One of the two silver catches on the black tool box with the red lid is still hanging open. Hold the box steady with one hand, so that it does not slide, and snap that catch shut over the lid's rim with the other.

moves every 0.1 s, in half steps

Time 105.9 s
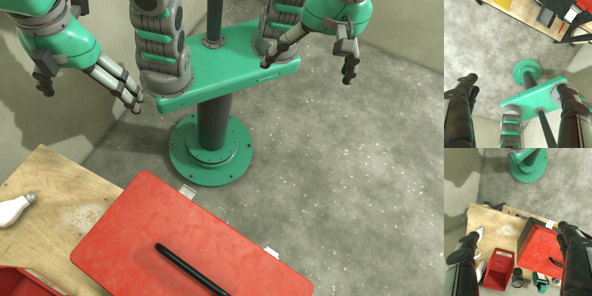C565 R452594321500600500599500488126t500425646i512574647m488574647e464524383 L544590338500600500401500512126t500575645i512426647m488426647e554527399

hold
R503500498 L498504497498500501500
R508502491497500500500 L494510492494502502500
R517506482494502499500 L488522487488504504500
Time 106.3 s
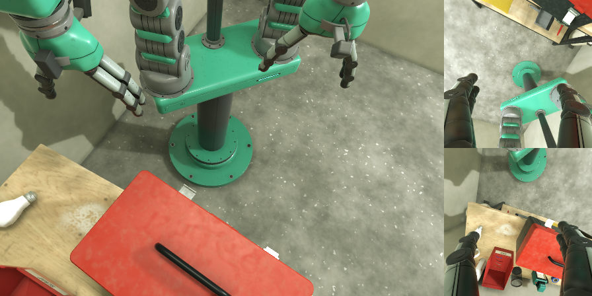C565 R453594320500600499599499488126t500425646i512574647m488574647e464524382 L543592337499600497401500513126t500575645i512426647m488426647e554527400

R528508474491504502500 L480536480482506506500
R538512464488504501500 L473544471473508508500
R542514456486502501500 L467554467469508509500
R543516455486502501500 L465558464467508510500
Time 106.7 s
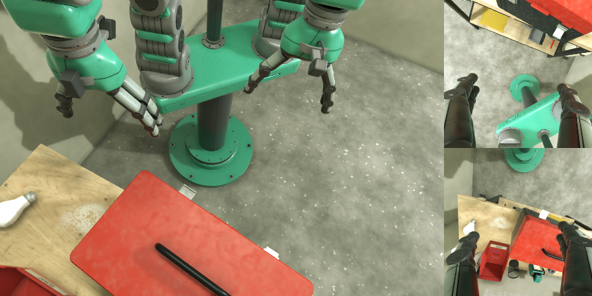C565 R461597311499600490599499486126t500425646i512574647m488574647e469525381 L536603330493597479402497519126t500575645i512426647m488426647e553529406

R544518452486504501500 L465558464466510511500
R542520450484504502500 L465558464464510509500
R541520451484504502500 L467560463466510511500
R541522451484504499500 L467560463466510511500
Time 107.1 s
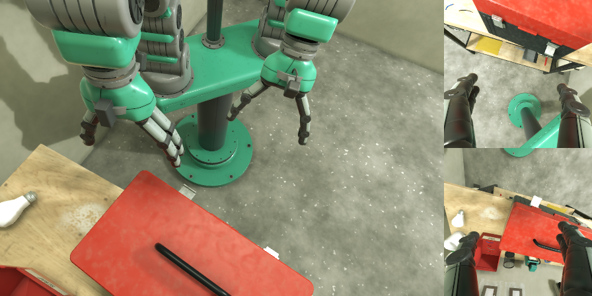C565 R471601300497598480598499482126t500425646i512574647m488574647e476528378 L529616320484589457404496527126t500575645i512426647m488426647e554534409

R538524451484504499500e536516485 L465560464466510511500
R536524448483504501500e538518484 L467560463466510511500
R532528446484504502500 L467560463466510511500
R527532447486504501500 L467562463464510509500
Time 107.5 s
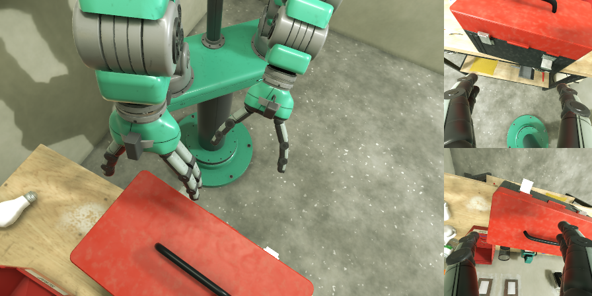C565 R478607288496595470598498480126t500425646i512574647m488574647e484532373 L521629312474574438407497535126t500575645i512426647m488426647e557542406

R520534447484504499500 L468562461464510509500
R512536453484504499500 L471558465467508510500
R501536459486504501500 L474554469472508509500
R495528471488502501500 L482540476478506507500
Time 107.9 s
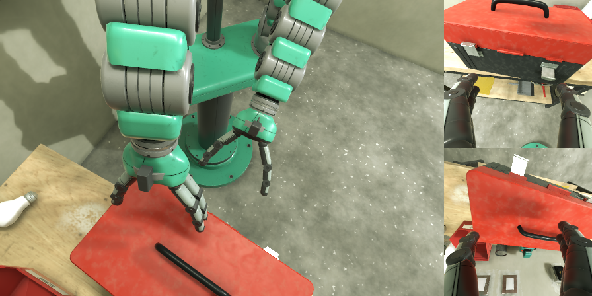C565 R480615278494592461597496477126t500425646i512574647m488574647e487536368 L515641304466558426409499542126t500575645i512426647m488426647e560554395

R495518481 L489526486485504506500
R496510491496500501500 L494510492491502504500
L498504497
hold
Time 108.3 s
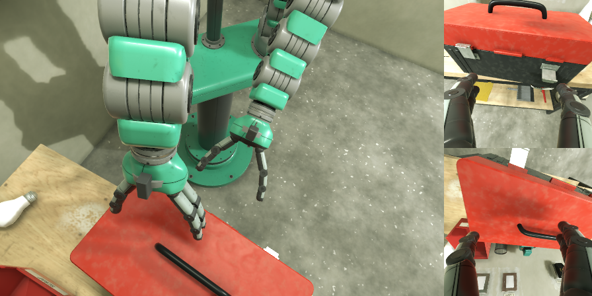C565 R480616276494591458597496477126t500425646i512574647m488574647e487537367 L514643302464553423410500543126t500575645i512426647m488426647e563559391

hold
R500514500 L498516494
R500528497 L493532488498500501500e487520472
R500538497 L489550483e483534461
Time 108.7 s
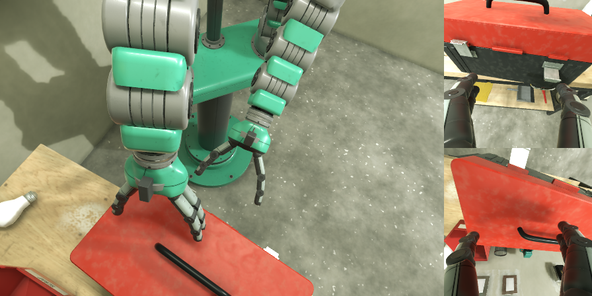C565 R479620276494591458597496477126t500425646i512574647m488574647e488538366 L513648301463552423410500543126t500575645i512426647m488426647e562561388

R500542497 L488560481497500500500
R500536497 L488556481496500501500
R500528500 L489550483497500502500
R500522503 L486536478495500504500
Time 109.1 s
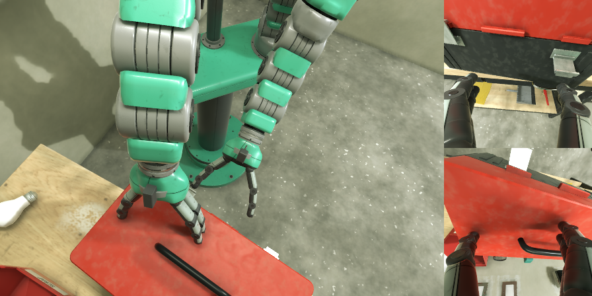C565 R480628276494591458597496477126t500425646i512574647m488574647e488541364 L510660296463550422410500543126t500575645i512426647m488426647e559571378

R500518500 L482522473494500502500
R500518500 L483506475
R498520501 L487490482497500502500
R497522500 L496474495
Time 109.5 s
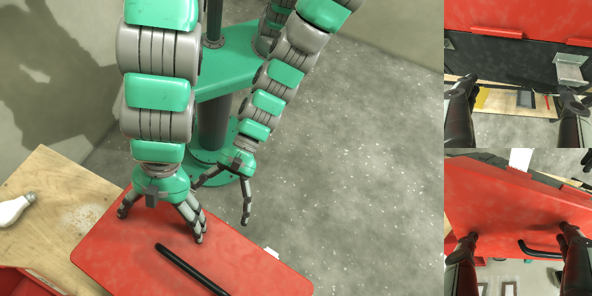C565 R480628276493590458597497477126t500424645i512575646m488574647e489541364 L507660292462548421410500543126t500575645i512426647m488426647e557574373

Rt500502501 L506466505
R497524500i500498501 L508462507
L504462505
Ri500497501 L501462502
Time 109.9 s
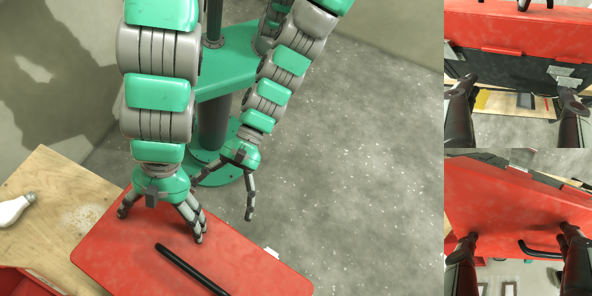C565 R480628276493590458597497477126t500424645i512576646m488574647e489541364 L508652293462547421410500543126t500575645i512426647m488426647e559569378

Rt500503501 L498458497
Ri500496502 L496458495
L496462495
L494478492500500500500
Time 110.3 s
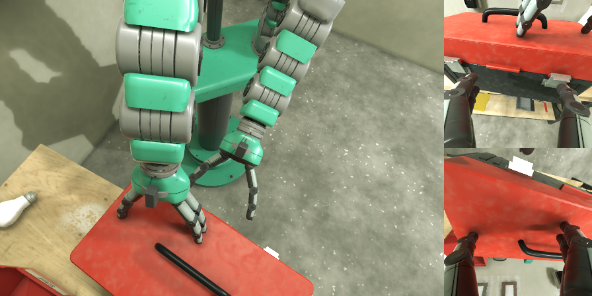C565 R480628276493590458597497477126t500424645i512576646m488574647e489541364 L508643292462547420410500543126t500575645i512426647m488426647e559564382

Rt500504502i500495502 L492490489
R500524500 L492498489
L493500488
R500524503i500495502 L493500488
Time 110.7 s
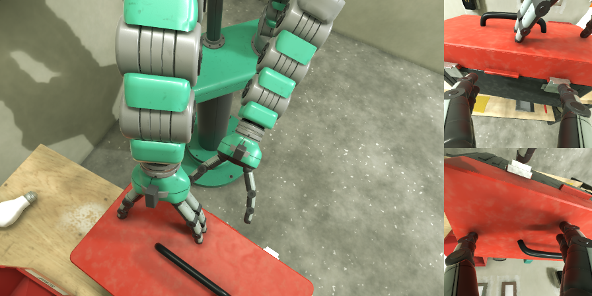C565 R480628276493590458597497477126t500423645i512575646m488574647e489541364 L506642290461547421410500544126t500576645i512426647m488426647e558563381

Rt500505502i500495502 L493502488
Ri500494503
R500524503t500506503 Lt500498501
Lt500497501
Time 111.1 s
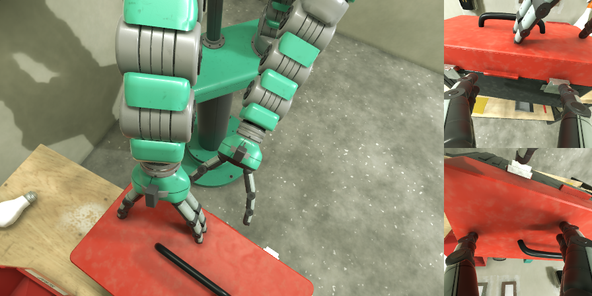C565 R480628276493590457597497477126t500423645i512575647m488574647e488541364 L506642290459547422411499546126t500577645i512426647m488426647e560564380

Rt500507503
Ri500493502 L495502494
R500516503 L500502500502492499500t500496502
R500504503t500507502 L506500508503492498500
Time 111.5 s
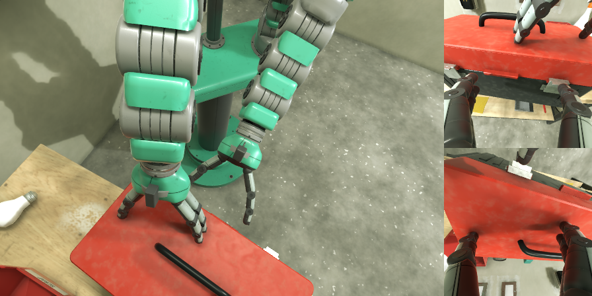C565 R480628276493591458597497477126t500424646i512575646m488574647e489541364 L506642290460548422411499545126t500575645i512426647m488426647e560564381

R501478504t500507502i500492503 L515496524506494495500
R502450503 L525490536508496494500
R506430508t500498500i500501500e504478522 L532480546511498494500t500501499
R510420513t500495498i500505498 L535470549512500493500t500502499
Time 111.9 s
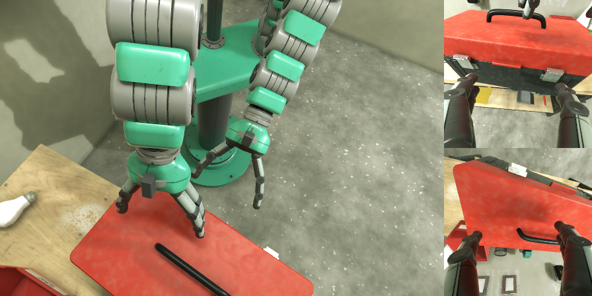C565 R481616278494591458597496477126t500428647i512569649m488574647e488538367 L512639299464554424410500543126t500573646i512426647m488426647e560558389

R512424516 L529468545515500494500
R511438517 L523468537514500495500
R509458516 L517474525509500496500
R507474510 L510484513
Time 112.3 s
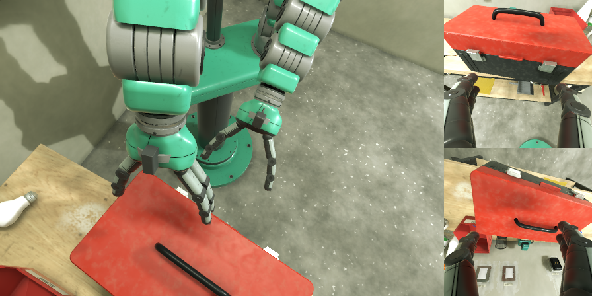C565 R483604281494591458597496477126t500425645i512573647m488574647e489534373 L517633306466561428410500543126t500575646i512426647m488426647e562550399

R504490505 L504492505
L501496502502500499500
hold
hold
